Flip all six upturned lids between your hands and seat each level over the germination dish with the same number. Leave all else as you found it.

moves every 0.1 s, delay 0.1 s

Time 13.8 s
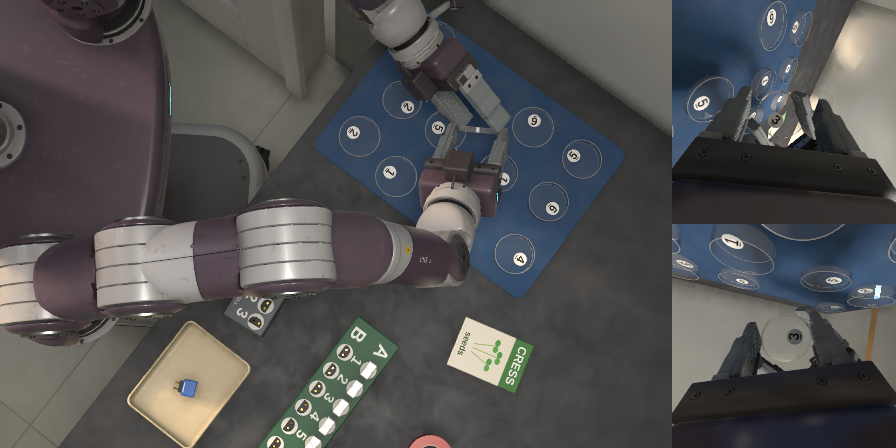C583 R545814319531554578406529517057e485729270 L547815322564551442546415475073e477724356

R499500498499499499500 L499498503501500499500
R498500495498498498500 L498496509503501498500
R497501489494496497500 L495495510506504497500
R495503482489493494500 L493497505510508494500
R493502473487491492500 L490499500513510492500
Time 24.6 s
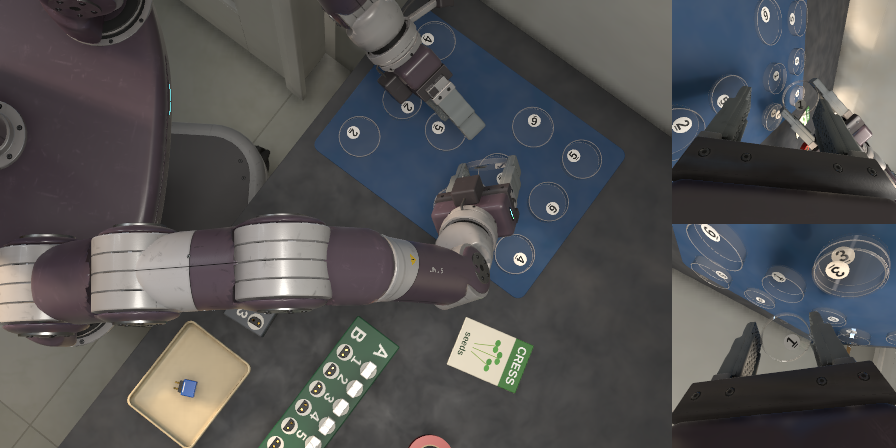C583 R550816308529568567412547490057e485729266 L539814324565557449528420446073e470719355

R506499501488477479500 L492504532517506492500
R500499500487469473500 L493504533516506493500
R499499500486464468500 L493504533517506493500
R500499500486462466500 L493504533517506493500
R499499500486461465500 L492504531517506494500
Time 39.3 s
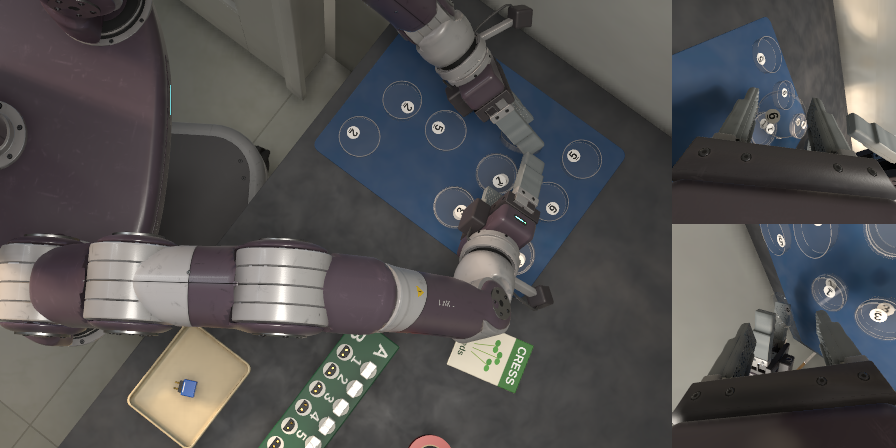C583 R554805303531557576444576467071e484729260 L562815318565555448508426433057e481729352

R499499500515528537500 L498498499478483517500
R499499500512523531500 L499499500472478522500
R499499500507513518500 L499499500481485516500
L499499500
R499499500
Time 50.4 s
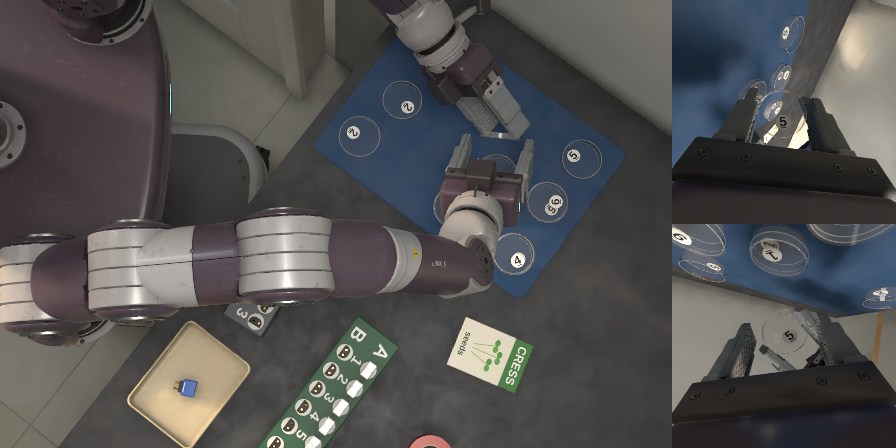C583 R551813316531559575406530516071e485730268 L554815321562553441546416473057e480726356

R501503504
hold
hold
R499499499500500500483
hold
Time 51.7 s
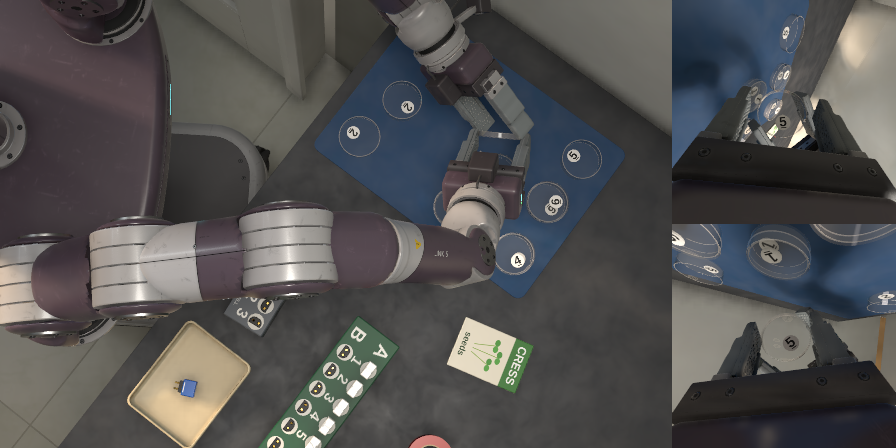C583 R552814317531560574406529516057e485732269 L554815321562553441547416473073e480726356

R499499498500500499500 L499498503501501499500
R499500495498499497500 L498495509502502499500
R503501493495497494500 L495495511506504497500
R512501492492495490500 L491497508510508494500
R525502493489494487500 L484500505513510492500
R539502495488493487500 L477501503513511492500
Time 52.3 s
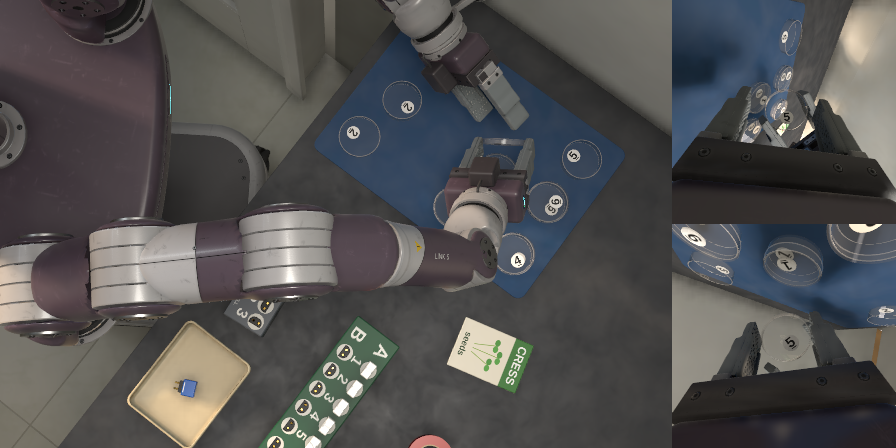C583 R555815315534562571408539510057e486732269 L552813324560555442540416462073e478724358

R546502498488493487500 L469502501513512492500
R548502499487493487500 L462504500513512492500
R543501500487493487500 L456505499513512492500
R533500500487493487500 L454505498513512492500
R520499500486487483500 L453505498513513492500
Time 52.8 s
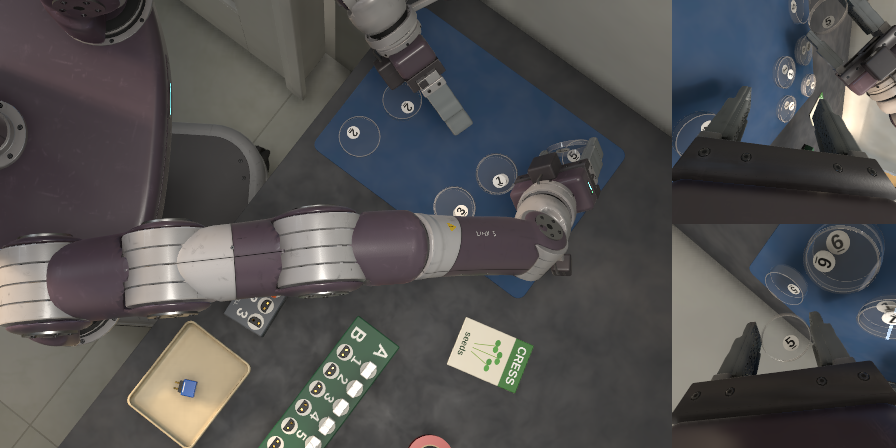C583 R580816313540570560422560482057e494751272 L532816325556561444513426434073e466718358

R508499501482475476500 L455506497512513493500
R501499500479467471500 L459506497512513493500
R499499500478463470500 L464505497512513493500
R499499500477462470500 L472504498512514493500
R499499500477461469500 L481503498512514493500e493496498
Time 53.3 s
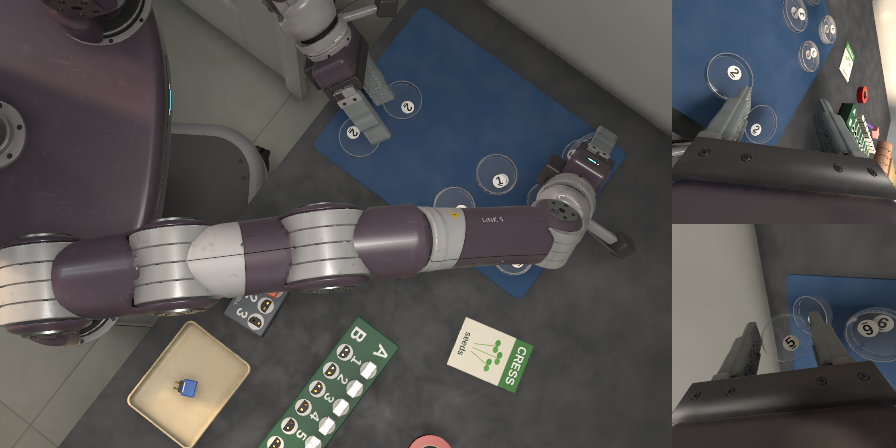C583 R584816313543571556481568429057e494753273 L510818324552566446485444418073e455715357

R499499500478461469500 L488502498514517489500e500495498
R499499499477462469500 L494500499519524483500e503496499
R499499499477462470500 L498500500521529478500e503498500
R499498500478463471500 L499499500521530476500
R499499500484472478500 L500499500517523481500
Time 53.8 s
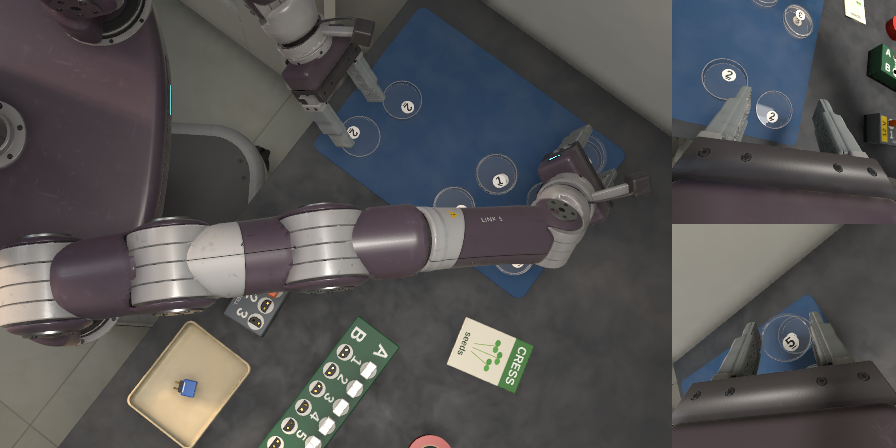C583 R584816313543571556560525424057e494754272 L506819324549569446444478420073e456714356

R499498500493487490500 L499499499508511491500
L499499499
hold
hold
R498507504500500499500 L500506497500499500494e510503497
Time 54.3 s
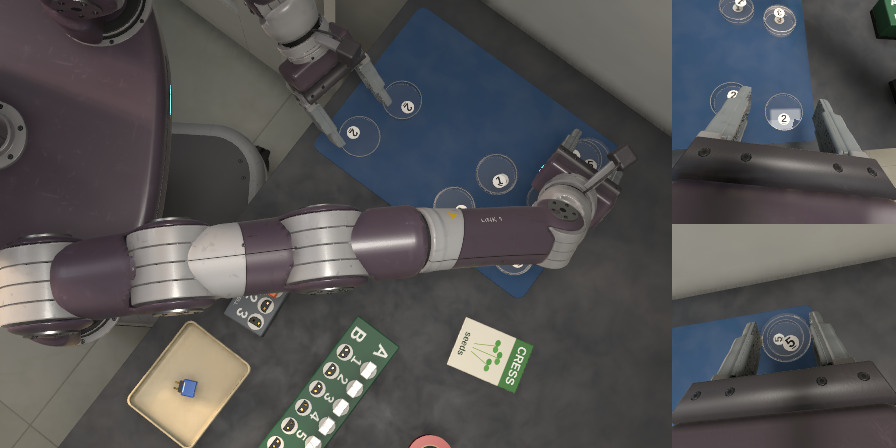C583 R584816314543571557580500440057e494755272 L506819324549568446426500433073e454714356

R499514507e501505502 L501512494e513510495
R500516506 L501514493
R500514504 L500513495
R500510502 L500512496
R499506500 L500510497
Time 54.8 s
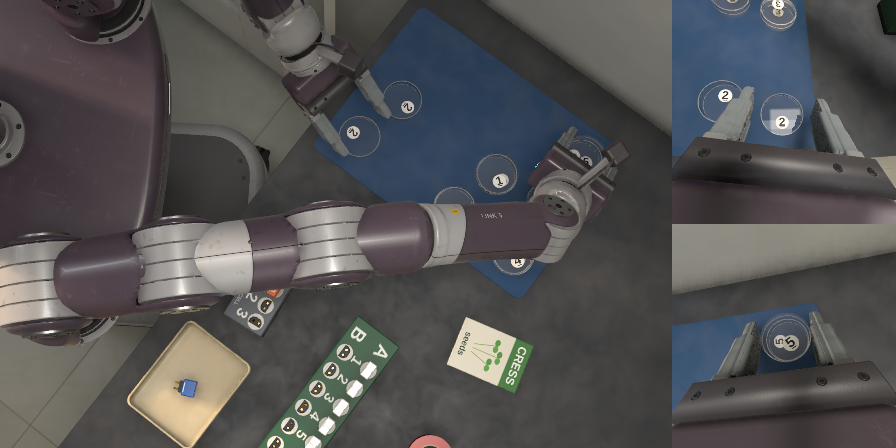C583 R584823316543570556580500440057e495759274 L507825321550568446427500432067e459719354

R498504499 L499509498
R497503498501500499500 L499508499
R497501498502500498500 L500505499
R498501498504500498500e498503497 L499503499500500499487e503503499
R498501499507500495500
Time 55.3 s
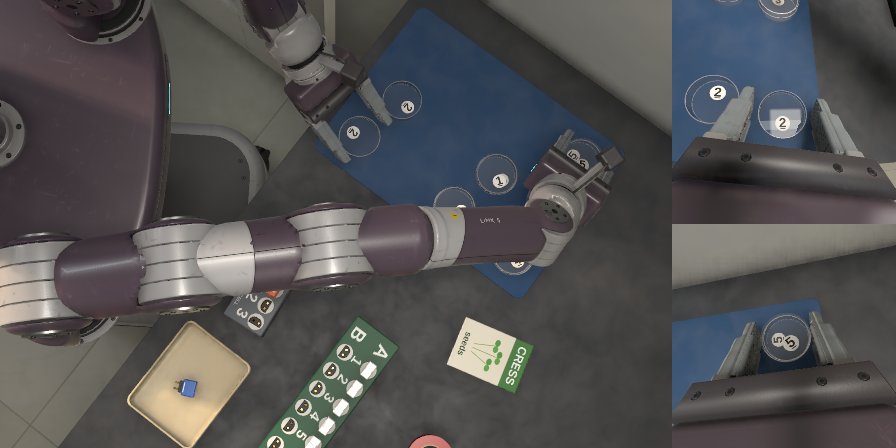C583 R584826316544568558580499440057e495760273 L507830320550568446427500432067e462724353

R498502499509500493500 L499499500500500500500
hold
R499500499502500499500 L499500500
hold
hold
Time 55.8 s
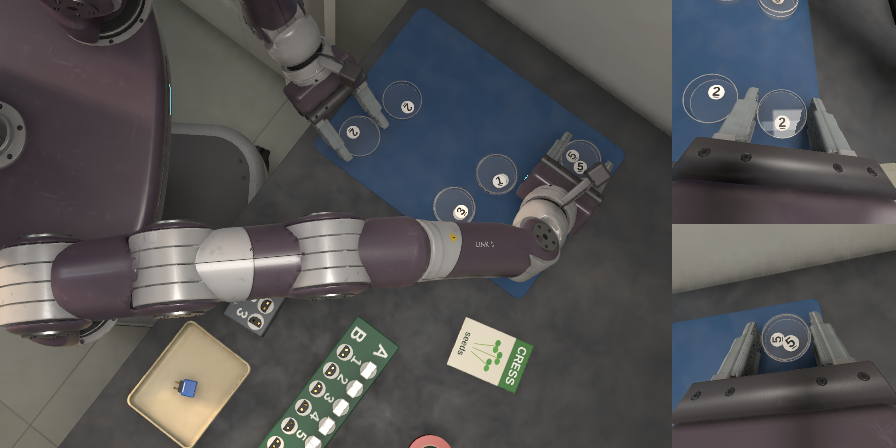C583 R584827315549559564580500440057e495761271 L507831320550568446427500432058e462724353

hold
hold
R499500500500500500506
hold
hold
R499498500
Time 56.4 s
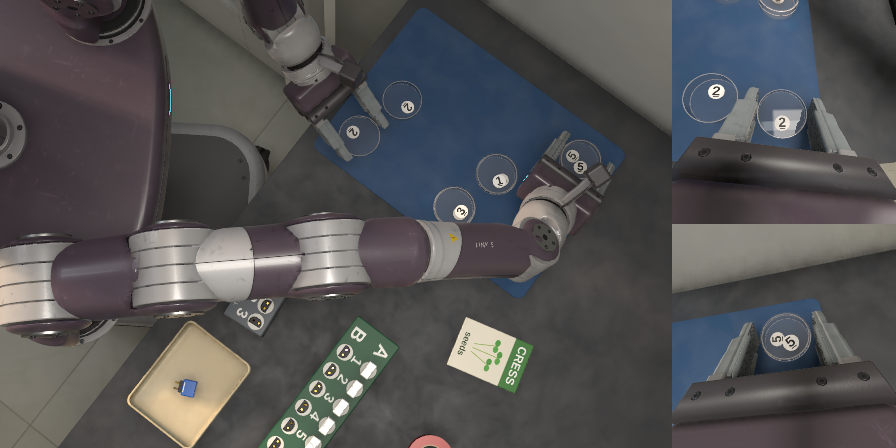C583 R584827315549560564580500440063e495761271 L507831320550568446427500432058e462724353

R499494500501501500500 L499495500499499500500
R499487500502502502500 L499487500498498501500
R496482498504503505500 L499485500496495504500
R491482494508505510500 L498489501492491507500
R483480488511507513500 L497491503489488508500
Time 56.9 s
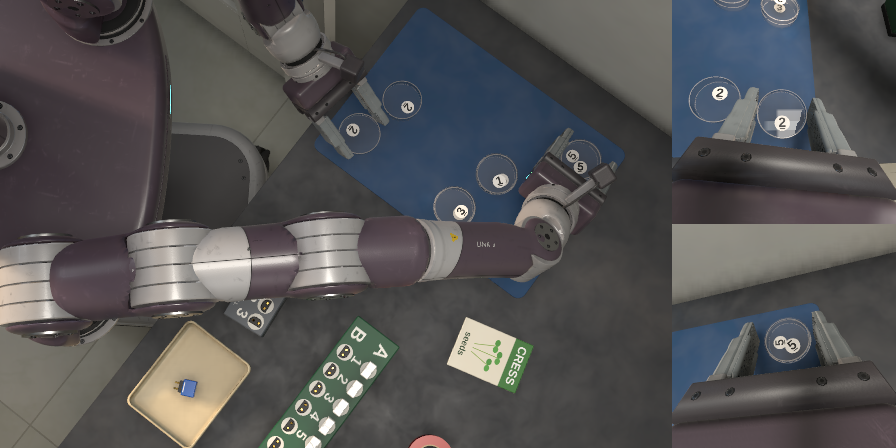C583 R583823315548559565578505437063e494758271 L507827320550568446430496429058e460721353

R472475482511508514500 L496489505488488508500
R461472480511507515508 L495485508488488508500
R454473481511507515500 L495481510488488509500
R450478484510506515500 L499479512489488509500
R447481487510506516500 L505477513489488509500
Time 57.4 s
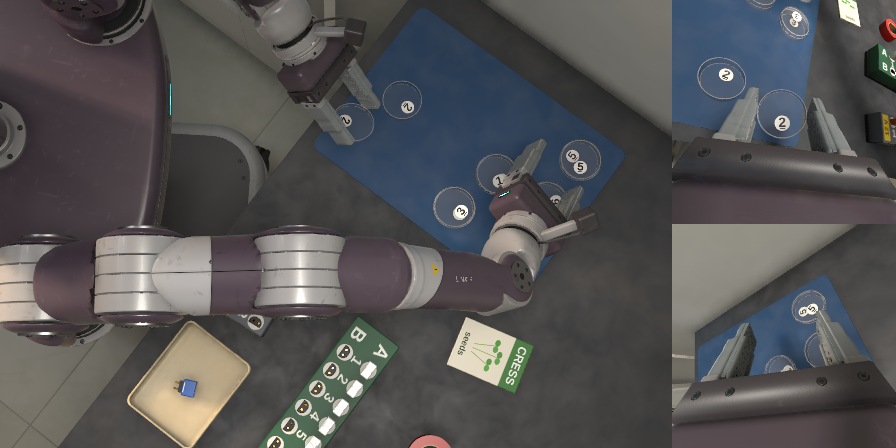C583 R567810306543557570563537431071e487737264 L505820324552564444450469419058e458716357

R446485490510506516500 L513478512488488509500
R444489494510506516500 L522482510488488509500
R446495502509506517500 L528488506488488509500
R451503513509505517500 L531493501488489509500
R464509519509505517500 L531498498488489509500
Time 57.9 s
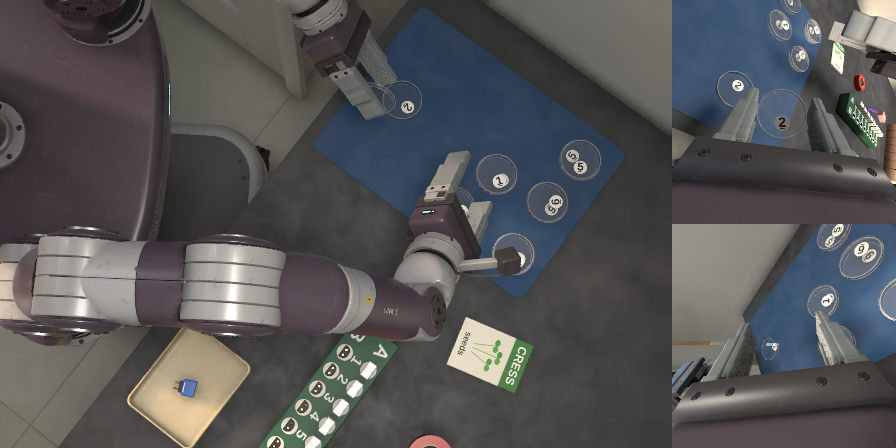C583 R535804303536555575536566435071e471719261 L516809330555560442480442421058e460711361

R483510520509506517500 L529503494488488509500
R495508515510510522500 L525506491487488509500
R498504506512518530500 L521507489487489509500
R498500501514525537500 L517507489488489510500
R498498500516528541500 L512506490488489510500
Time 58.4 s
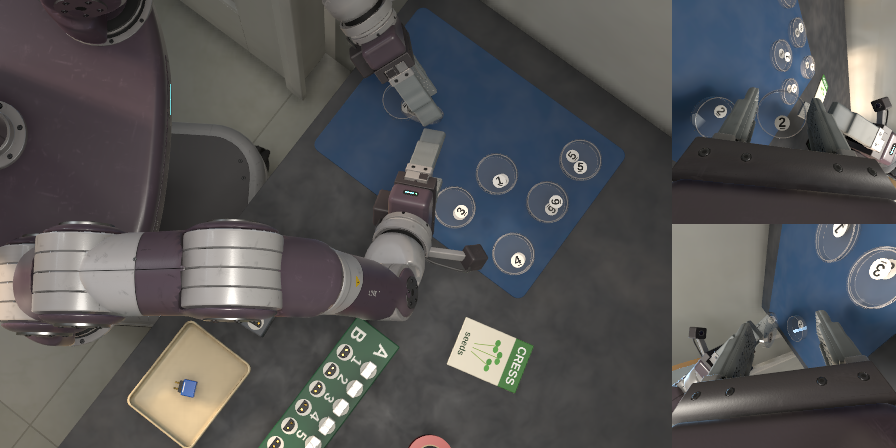C583 R529808310531553579495584445071e473720263 L530812326556557440505425434058e469716360

R499499500517529543500 L508505492487489509500
R500500500517529543500 L505504494487489509500
R500500500516528542500 L503502496486489511500
R499499499515527540500 L501500498485487515500
R499499500511520530500 L499499500488489513500
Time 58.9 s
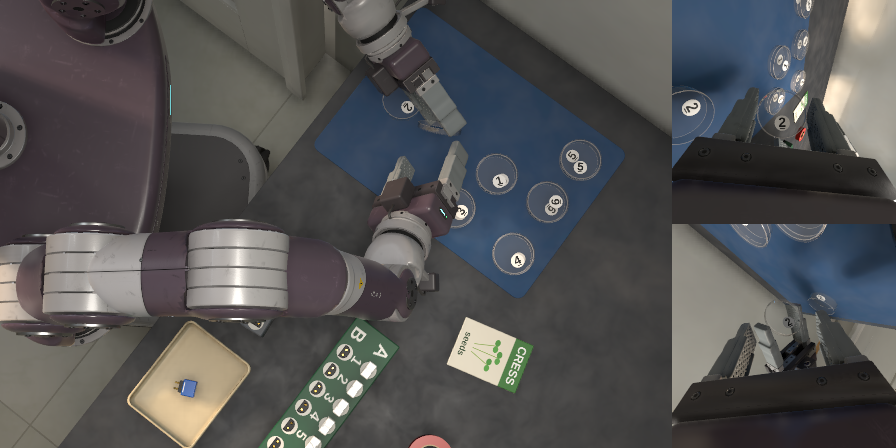C583 R529808310531553579413549501071e475719263 L535815322558553438536415462058e475720358

R498499500505509514500 L498499500494495506500
L499499500
hold
hold
R503504508500500500500
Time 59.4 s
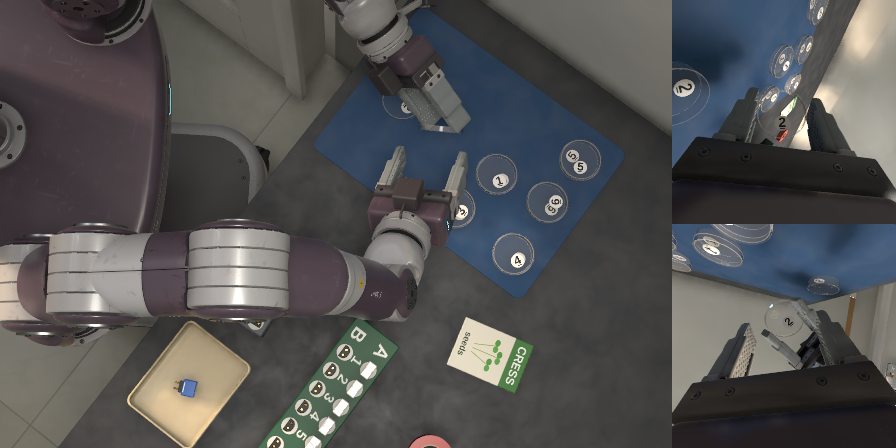C583 R529808310530553579406530516071e475719263 L535815322558553438546416472058e475720358

R506510516500501500500
R506512519499501500500
R506511517499501500500
R504508513499501500500
R502505509499501500500
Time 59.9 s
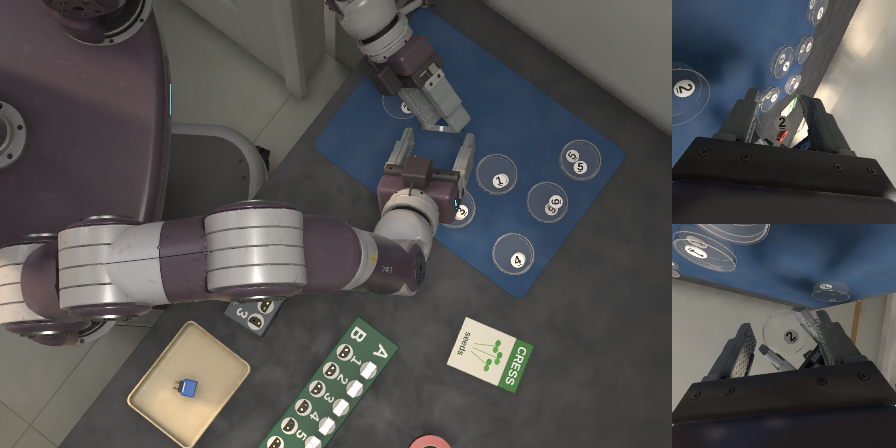C583 R532814318531554578406529517071e479724269 L535815322558553438546416472058e475720358

R501502504 L499499500
hold
hold
R499499500500500500483
hold
hold
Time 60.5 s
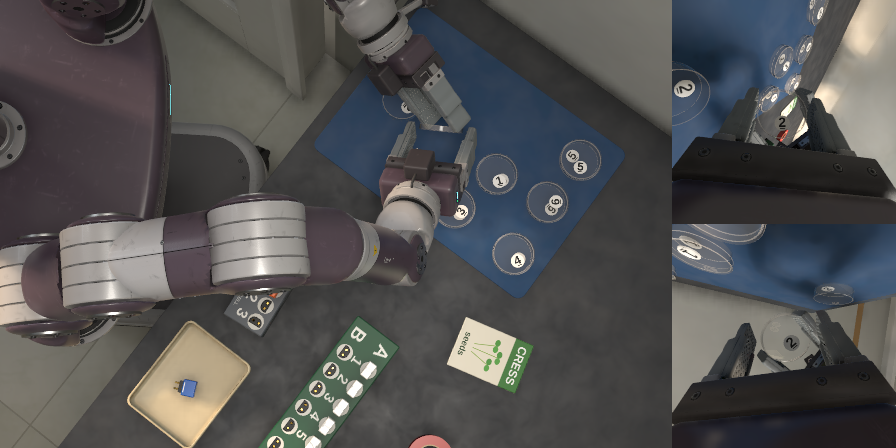C583 R533814319532555577406529518060e479725270 L535815322558553438546416472058e475720358

hold
hold
hold
L499499500500500500516
hold
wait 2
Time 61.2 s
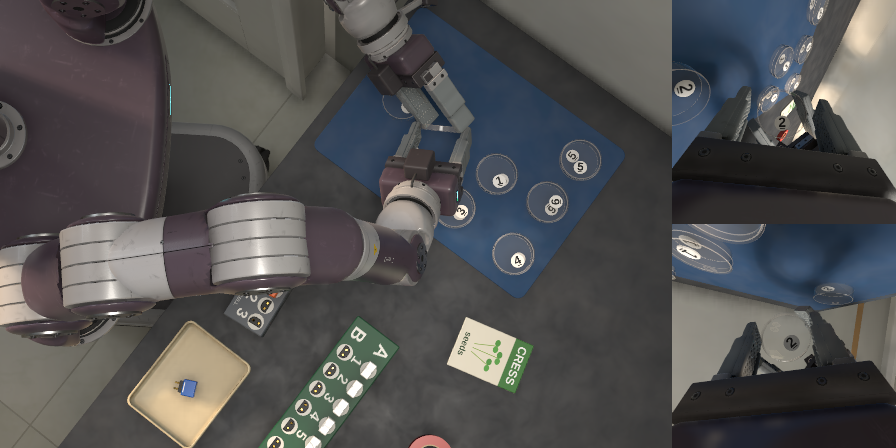C583 R533814320532555577406529517058e479725270 L535815322558553438546416472074e475720358

R499500498499500499500 L499498503
R499501495498499499500 L498496509
R495501499495495498500 L495493514
R489502508490490496500 L491492517
R483503521487488494500 L480493519
R480502533487487494500 L463494521
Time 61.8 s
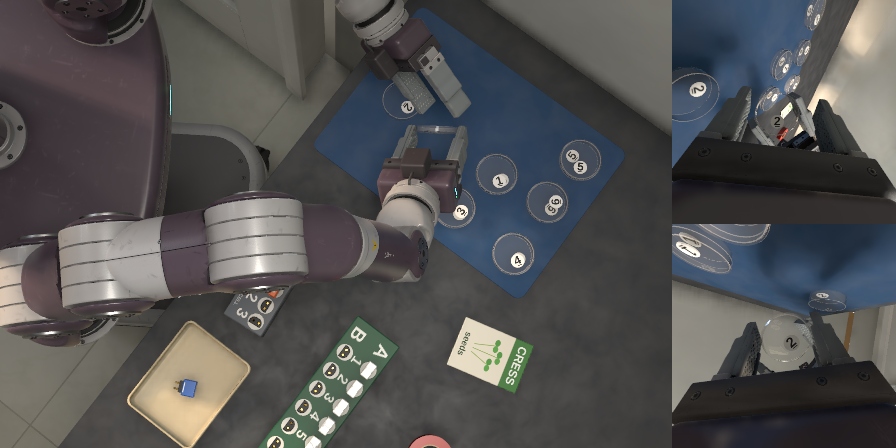C583 R530816321527562574407535504058e477722274 L532812329558553438546416472074e472716363

R480500535487486495500 L451496519
R483500529488485495500 L446498513
R490500518489480488500 L445500507
R496499507491470476500 L445504501
R498498500492462468500 L454508495501500501500
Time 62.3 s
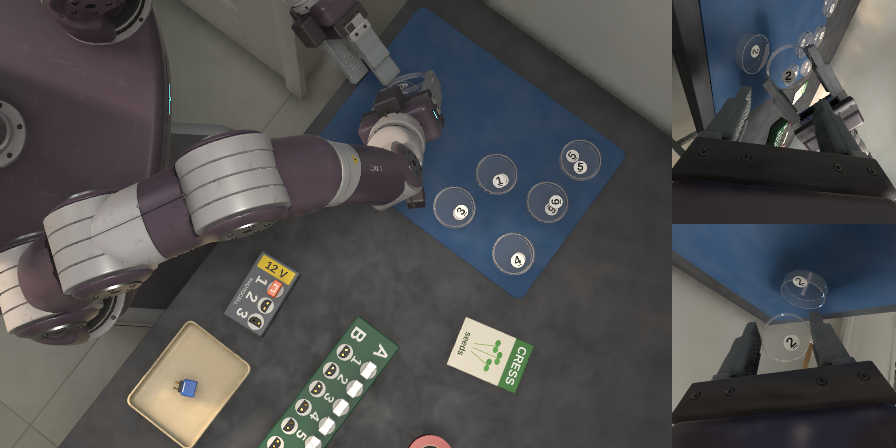C583 R522817336517574565416545471058e473720283 L508811337559552438546416472074e458713368

R499499498492460466500 L471510491502500502500
R500500499492460465500 L487508492
R500499500492460465500 L495504496
R499499500492460465500e499500500 Le494501498
R499499499492460465500
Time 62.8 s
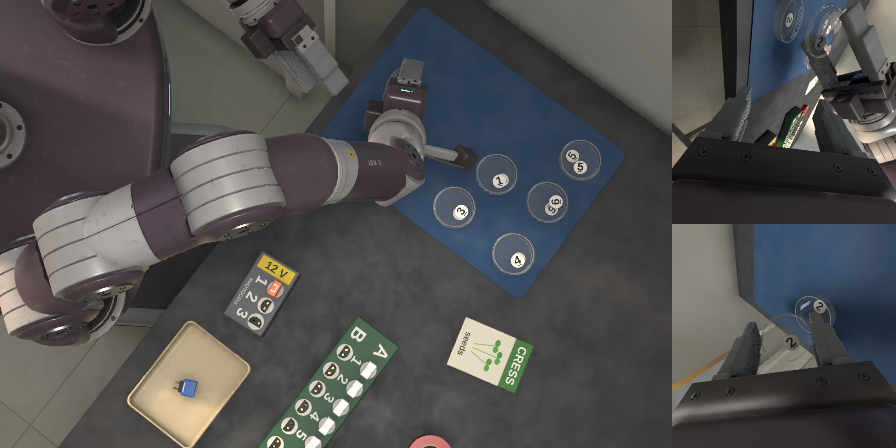C583 R522816336516574565507565424058e472721283 L494815334558554439547417471074e447716366

R499499499492459464500
R499499499491459464500
R499499500491460465500
R499499500492460465500
R499499500494468473500
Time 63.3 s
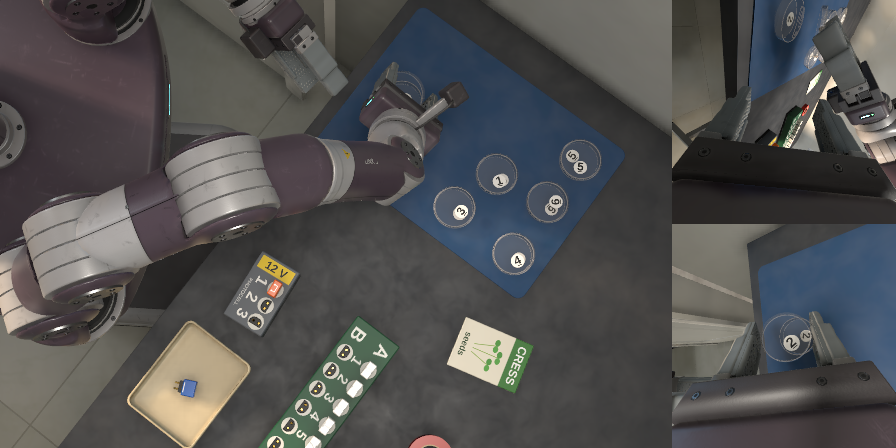C583 R522816336516575565584524451058e471722283 L494815334558554439547417471074e446716365

R499499499497485488500
hold
hold
hold
hold
R497506501502500500500
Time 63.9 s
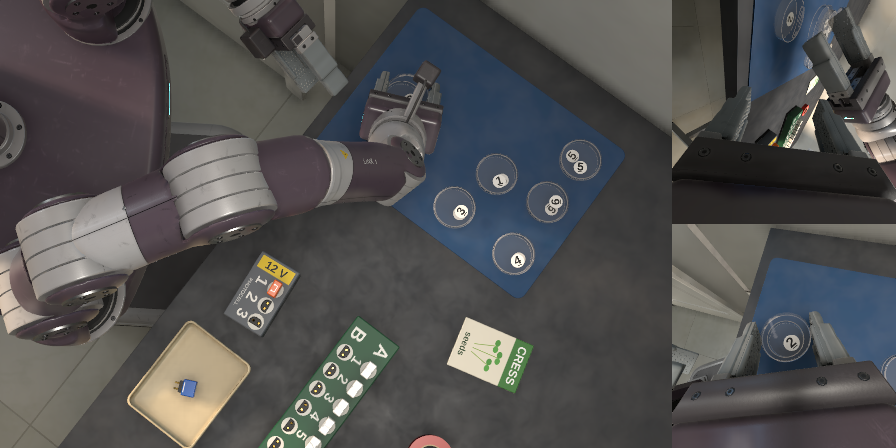C583 R522816336516575565597500476058e470723282 L494815334558554439547417471074e446716365

R496514502
R497516503502500500500
R498514502
R499510501
R499508500
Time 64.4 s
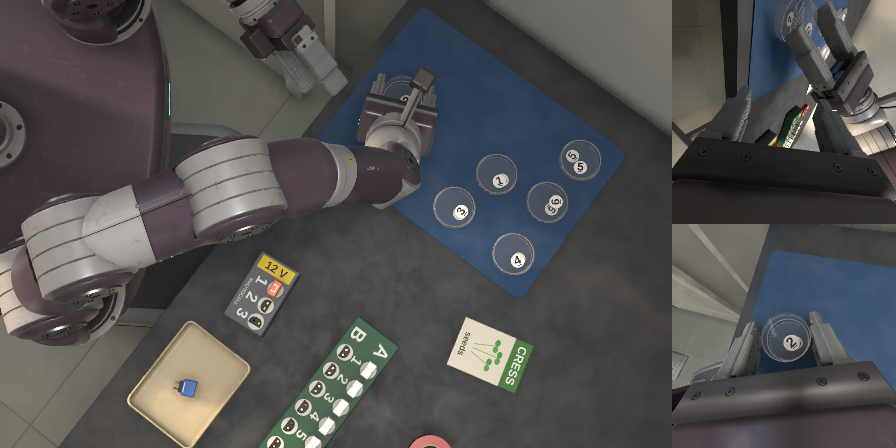C583 R521824337515573567597501476058e473728284 L494815334558554439547417471074e446716365

R499505499
R499502498
R498501497502500499500
R498501497504500498500
R499502498508500498500
